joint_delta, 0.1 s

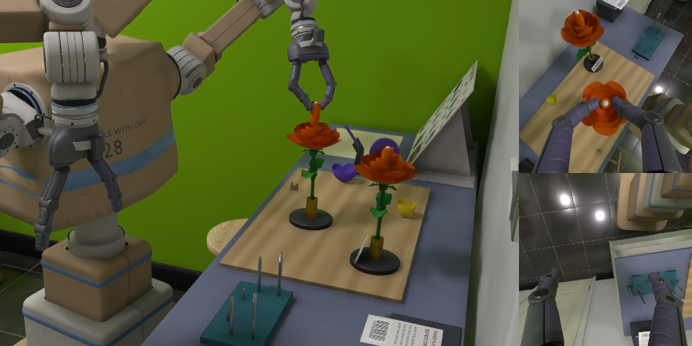R joints 163 40 -137 108 -84 47 48, 331 -363 236, 0 0 -100, 0 100 0, 126, tips 0 -74 146, 0 74 147. L joints 156 53 -114 115 -67 33 -150, 402 258 285, 39 -35 -85, -67 -75 0, 12, tips 0 15 146, 0 -14 146. Torso joints 387. Base. Camera 963 -981 651, -45 81 -36, 87 50 4

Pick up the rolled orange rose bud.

Rt500500500i500500500 L494511498513502490500488t500484493i500524488 B500500500
